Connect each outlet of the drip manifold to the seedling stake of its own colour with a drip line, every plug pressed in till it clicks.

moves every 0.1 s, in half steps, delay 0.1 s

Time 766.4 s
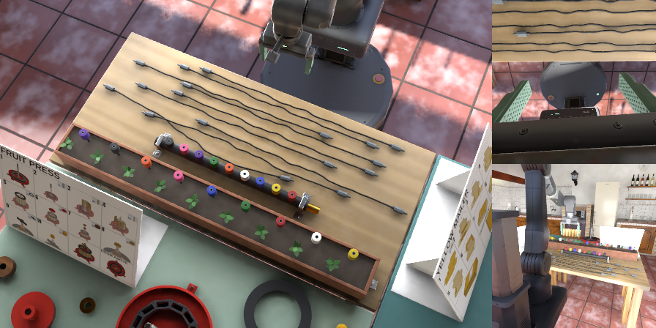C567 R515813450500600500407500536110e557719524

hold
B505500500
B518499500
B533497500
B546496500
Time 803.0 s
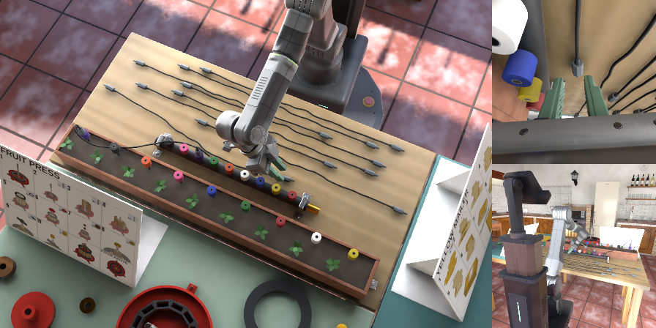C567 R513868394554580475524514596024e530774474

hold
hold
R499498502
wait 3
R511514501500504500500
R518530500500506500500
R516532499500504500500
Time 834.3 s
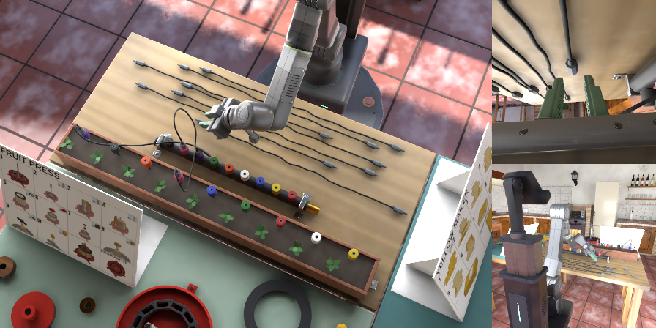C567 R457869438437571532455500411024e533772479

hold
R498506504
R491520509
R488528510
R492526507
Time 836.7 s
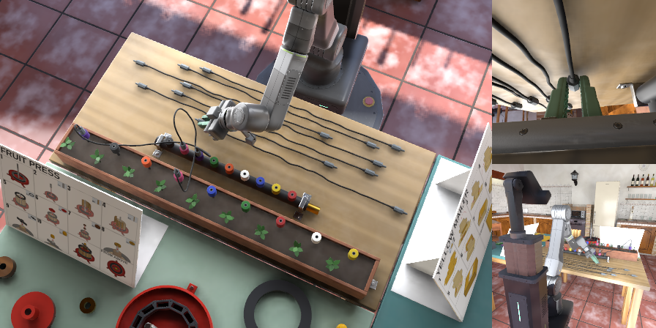C567 R454873440439573531452497412014e531773477

R502418501472522490500
R505408498472522490500
R508406493471522492500
R512406490469522491500
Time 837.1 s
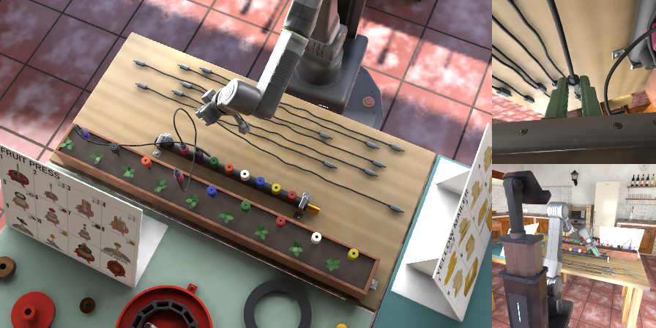C567 R455853439450584522437482425014e537768491

R513408489470522489500
R518410482472524490500
R525414474471524492500
R533422467469522491500
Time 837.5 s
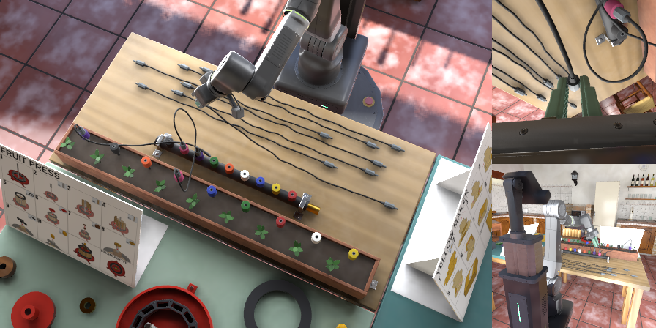C567 R459834435459591510423472442014e541766498

R539430459470522489500
R547442448470522489500
R554454440469522491500
R560470436469522491500
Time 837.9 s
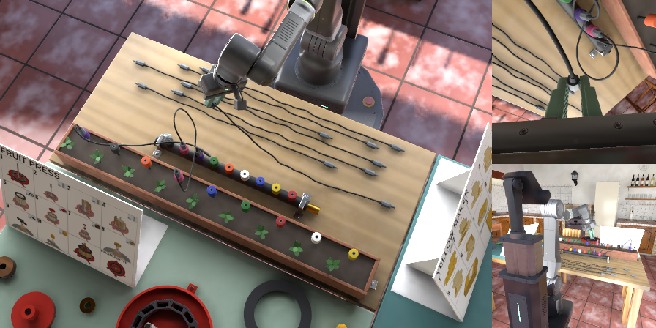C567 R468822426466594497414468460014e543766501

R563484436470522489500
R564496434470522489500
R562506433469522491500
R562518433469522491500
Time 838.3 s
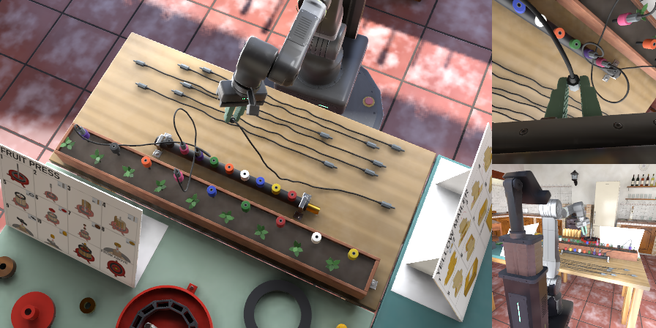C567 R483820410471593479406468486014e545766502

R561526435469522491500
R559536438470520489500
R555544441468520488500
R552552443467522490500
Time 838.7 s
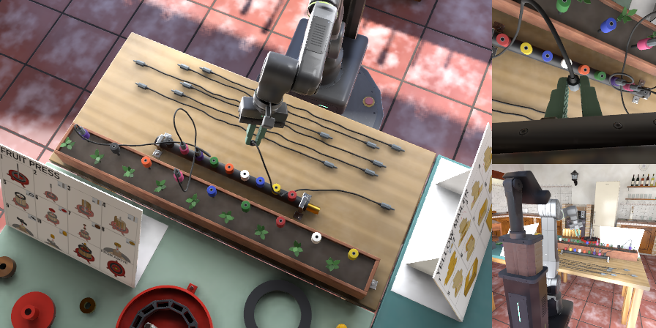C567 R494826398474590465404474505014e547766502

R549558449469522491500
R544566453469522491500
R537572458469522491500
R530572468469522491500
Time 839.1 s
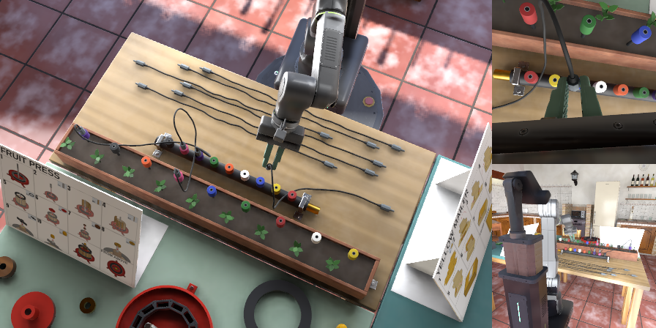C567 R504839386473582449405485527014e547766501

R521564477469520491500
R513548489475516492500
R506530497481512493500
R502514501488508496500
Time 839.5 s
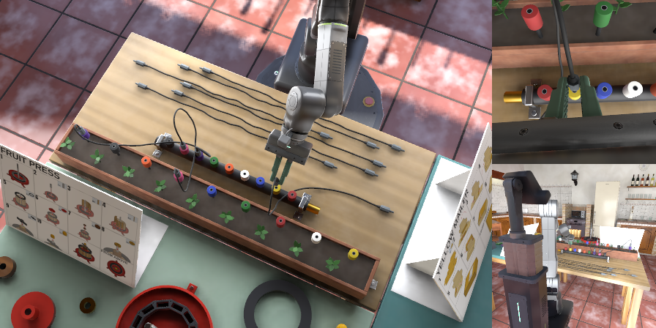C567 R508851382470573438409498542014e548766497

hold
hold
hold
hold
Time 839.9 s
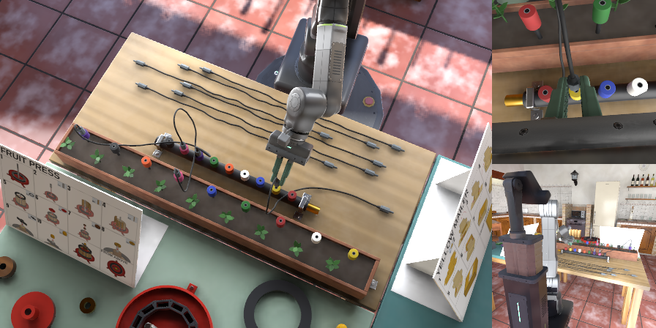C567 R508852382469571436410500544014e547766496

hold
R499500502
hold
hold
hold
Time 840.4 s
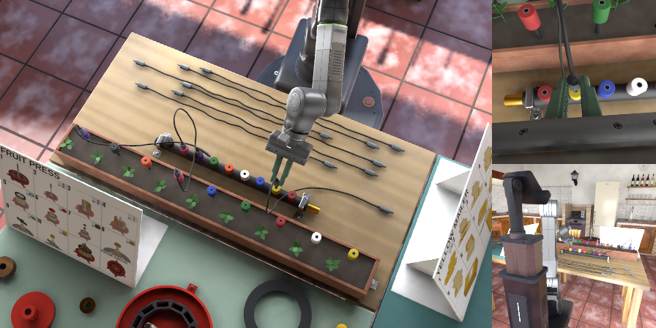C567 R508852382469571436410500544014e547766496

R497506501
R497514501
R499520502
R502520501
R499520502
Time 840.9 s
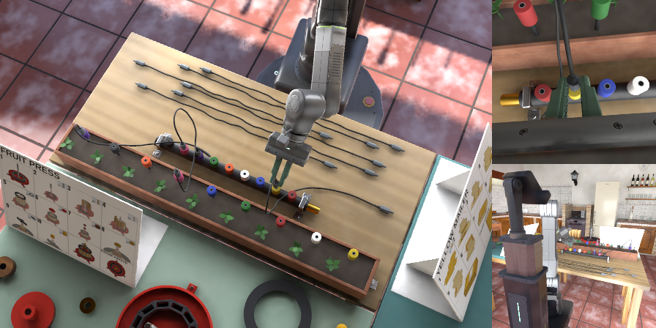C567 R508855382469571436410500544014e547767495

R499524502499500502500
R497530501
R499534502
R497532501
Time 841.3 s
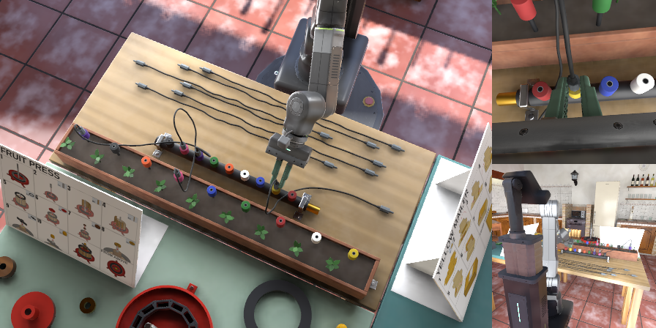C567 R508858382468569435410500544014e547767493

hold
R499522502
R499514502
R499506502
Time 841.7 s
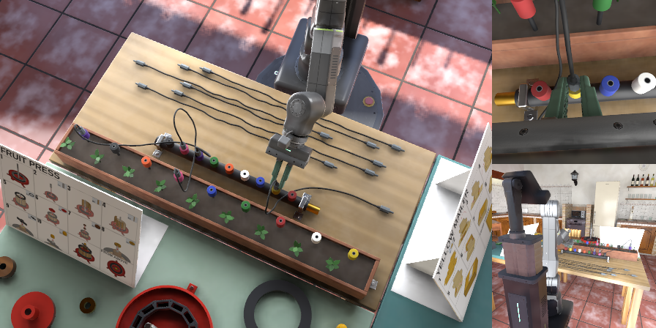C567 R508859382468568434410500544014e546767492

R499498502
hold
R499496502
hold
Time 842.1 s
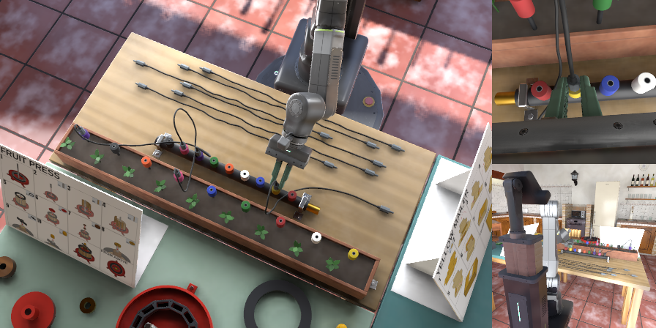C567 R508859382469570436410500544014e547767493

R498496504500500500500
hold
hold
R498496504500500500510
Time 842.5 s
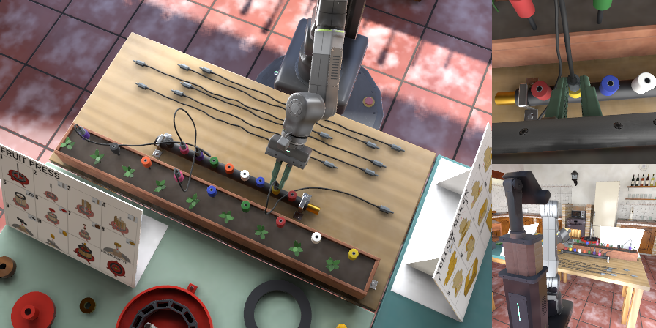C567 R508859382469570436410500543014e547767493

hold
hold
hold
hold
hold
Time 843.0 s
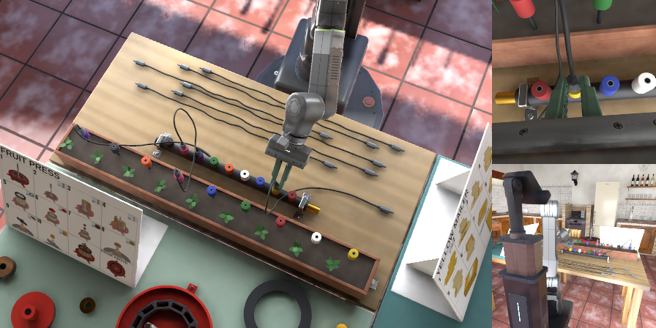C567 R508859382470570436410501543014e547767493

hold
hold
R501498503
R505492507
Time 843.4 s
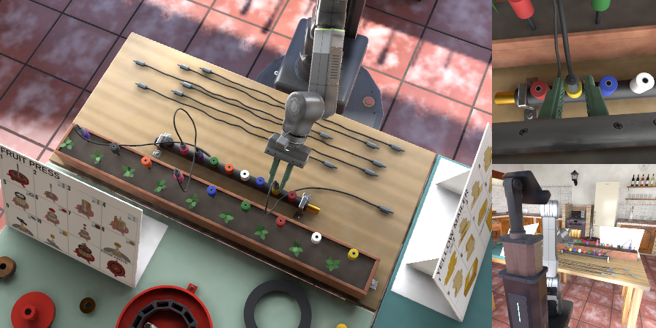C567 R508858382469570436410500544024e547767493

R508482515501502498500
R512464524503508490500
R517452529506514483500
R523444525508518475500
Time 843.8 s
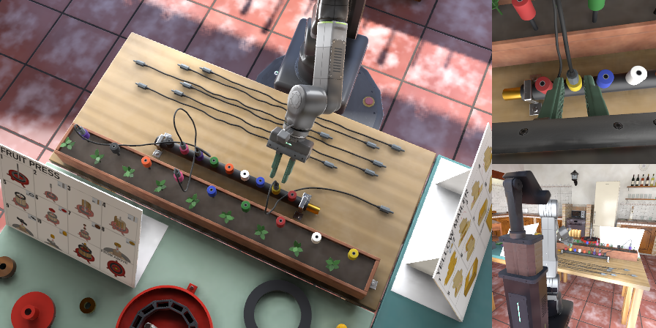C567 R510851387470574439413505549024e548766501

R529444517510522472500
R537450506511522470500
R547456495511522470500
R554468487511522470500
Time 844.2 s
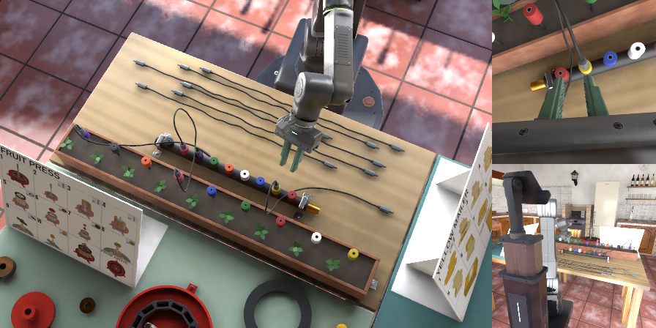C567 R518840389479583449424519563024e549766505

R560478484511522470500
R561486482511522470500
R563490483509522469500
R563496483509522469500
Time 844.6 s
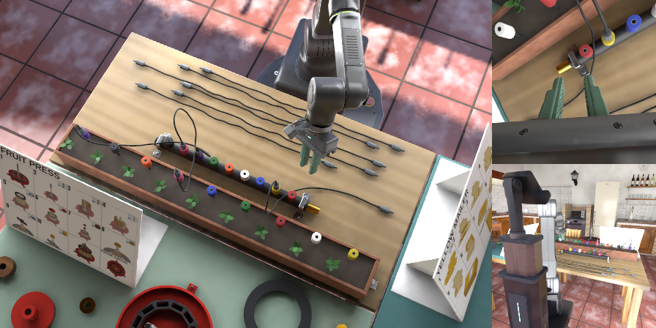C567 R530837385489590458439527575024e549766500

R563500483511522470500
R563504483511522470500
R563508483509522469500
R563512483509522469500
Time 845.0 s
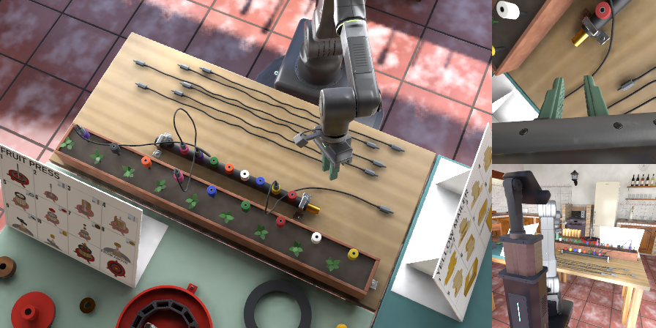C567 R544838382503594466460532586024e550767493

R560514484509522469500
R560518484509522469500
R557524485509522469500
R555528486509522469500
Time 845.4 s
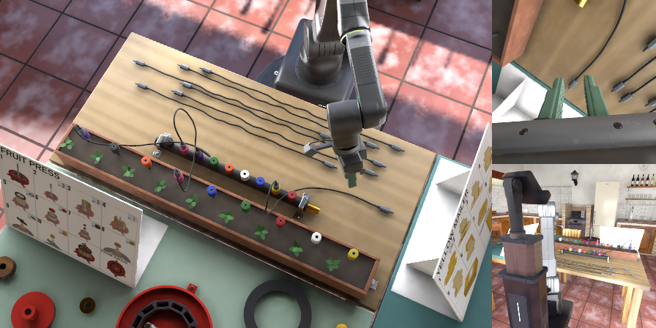C567 R557841378520594471483532593024e552768487

R554532487511522470500
R551536488511522470500
R548542486509522469500
R542544488509522469500
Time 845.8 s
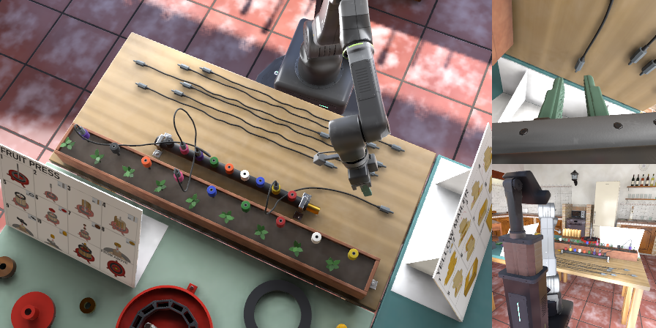C567 R569849375536590474505526596024e553770480

R541548490509522469500
R539548491508522471500
R534550491508522471500
R527548491509522469500
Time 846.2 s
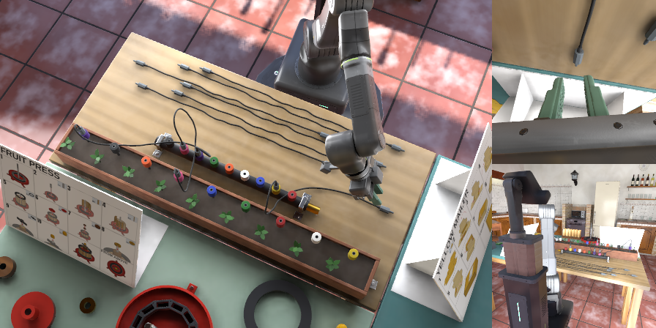C567 R578860372551582473526515595024e553772474

R521544495511522470500
R513528496508518475500
R507516499505512482500
R504506502503506490500
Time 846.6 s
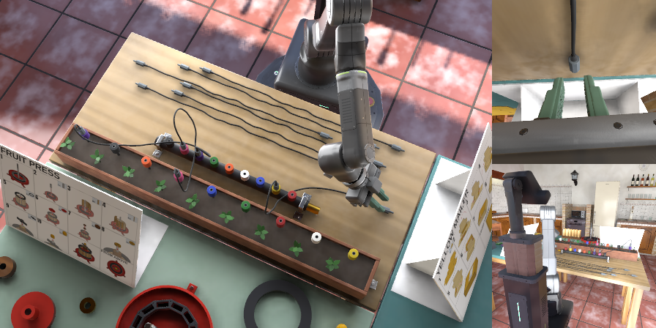C567 R582868370562572470542502591024e552775467

hold
R499498502
hold
R499502502
R504514500
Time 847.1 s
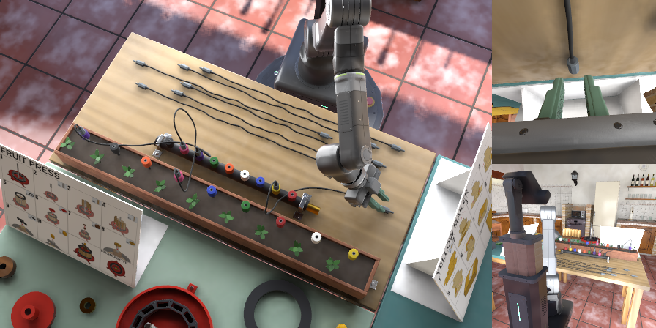C567 R582869370564571470543500590024e551775466

R510526498500498500500
R510528498
R505524498
R502514501
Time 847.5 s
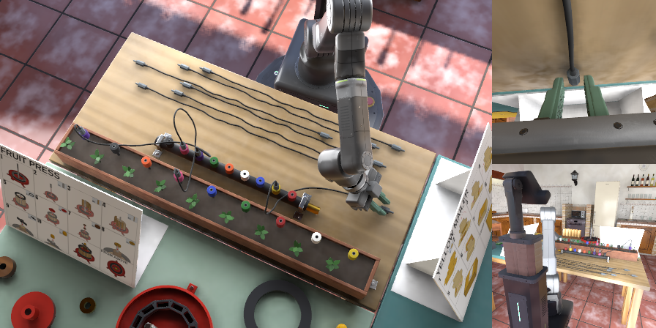C567 R584874370564571470542500591024e552777463

R501506503
hold
hold
R499498502498500499476
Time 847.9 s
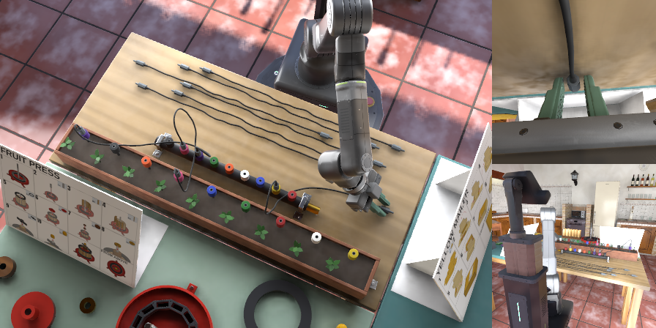C567 R584876369564571470542500591024e552777462

hold
hold
hold
hold
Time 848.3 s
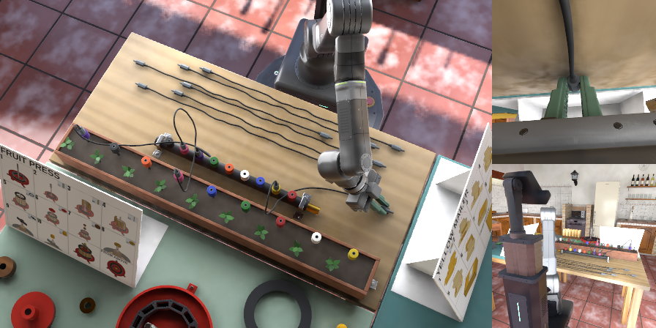C567 R584876369564570470542500591014e552777462

hold
R499488502499494511500
R497476501498490521500
R496460498499486529500
R494450495499484533500
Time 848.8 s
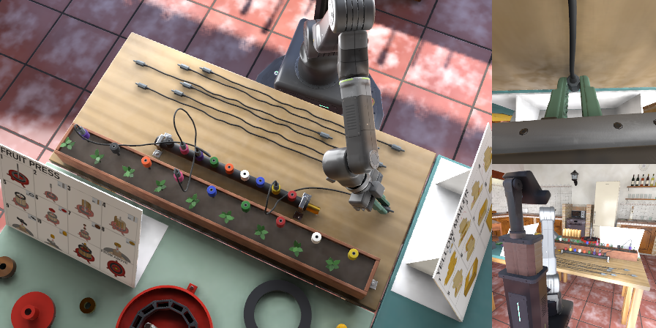C567 R583873369558577472537505593014e553777464

R490446488498484535500
R488446485495482536500
R483448480497482537500
R481450476498482535500
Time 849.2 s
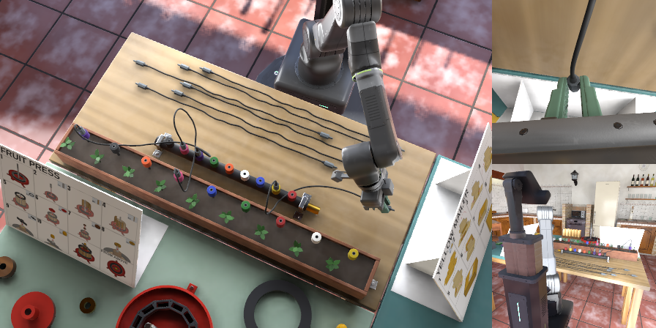C567 R581861366540589477522515596014e557775467

R477456475498484535500
R476458472498484535500
R474460468497482537500
R472462467495482536500
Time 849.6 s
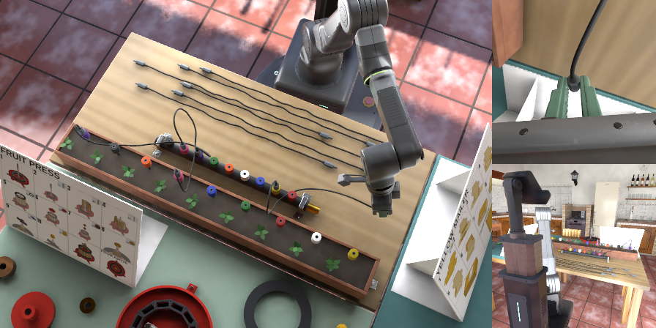C567 R576851359515597480503520598014e561778462

R470464466496482534500
R469468464498482535500
R470470462497482537500
R469470464497484537500
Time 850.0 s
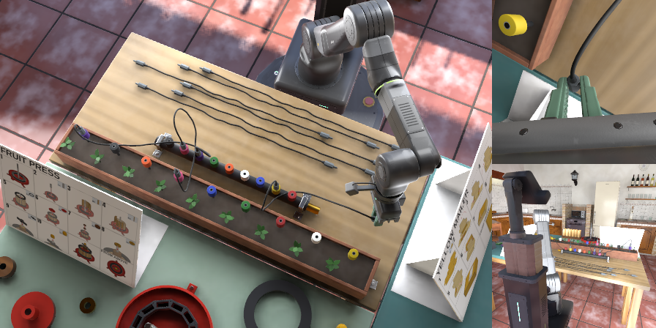C567 R570845352495597478486521597014e564781457

R467470463497484537500
R467472463496482534500
R467472463496482534500
R467470463497482537500
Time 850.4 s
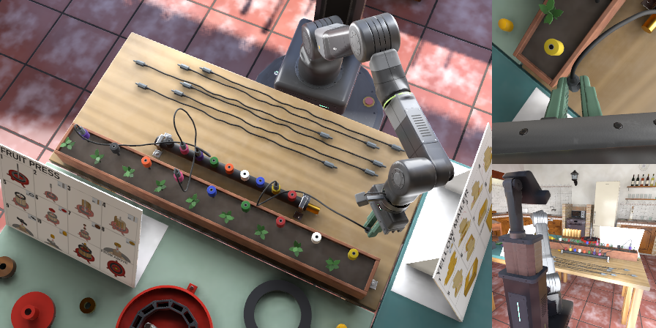C567 R563839343473593474469517593014e567786451

R468472461497482537500
R467478463497482537500
R471494469495484536500
R480510478496484534500
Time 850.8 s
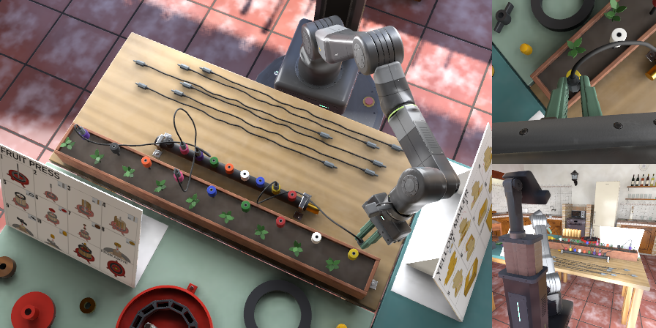C567 R556834334451580466452507587014e570792444

R489518487499486529500
R495514497498488521500
R499506502498494512500
hold
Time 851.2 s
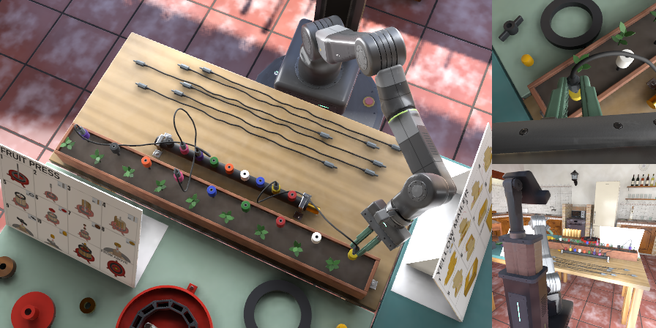C567 R555837332442571461444500583014e571792444

R499500502
hold
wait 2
R498496504
hold
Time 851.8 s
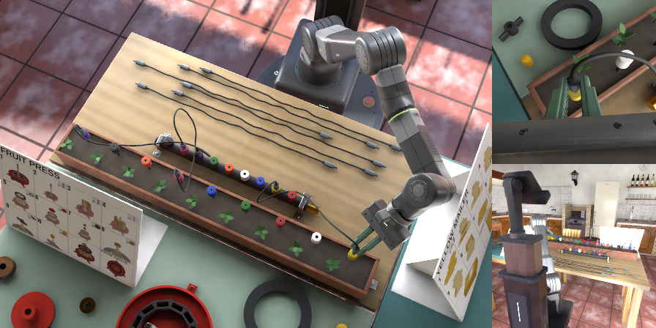C567 R555838332441571461444500583014e572792445

hold
hold
R498504504498500504500
R499512502495498506500
R499516502
